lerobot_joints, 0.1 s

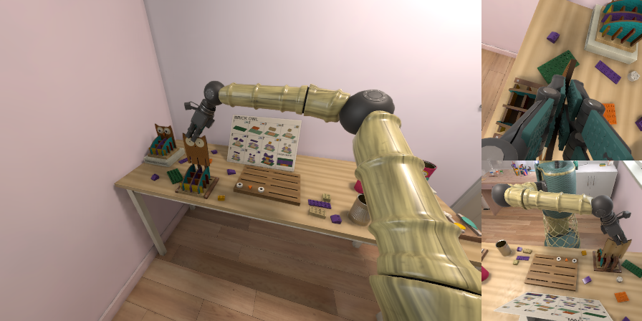R joints 115 24 77 85 118 55 -11, 848 115 268, 22 53 -82, 92 -39 0, 6. Torso joints 481. Base. Head -8 33. Camera 138 -12 571, 84 -11 -54, -14 -99 0
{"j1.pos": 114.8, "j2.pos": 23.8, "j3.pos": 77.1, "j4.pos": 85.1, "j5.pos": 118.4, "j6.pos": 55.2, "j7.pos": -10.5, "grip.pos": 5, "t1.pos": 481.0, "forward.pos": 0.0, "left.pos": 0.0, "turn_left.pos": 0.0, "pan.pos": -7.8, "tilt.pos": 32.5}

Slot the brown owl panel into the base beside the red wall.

{"j1.pos": 114.1, "j2.pos": 23.9, "j3.pos": 76.7, "j4.pos": 85.3, "j5.pos": 118.0, "j6.pos": 54.5, "j7.pos": -10.7, "grip.pos": 0, "t1.pos": 481.0, "forward.pos": -0.1, "left.pos": 0.0, "turn_left.pos": 0.0, "pan.pos": -7.8, "tilt.pos": 32.6}
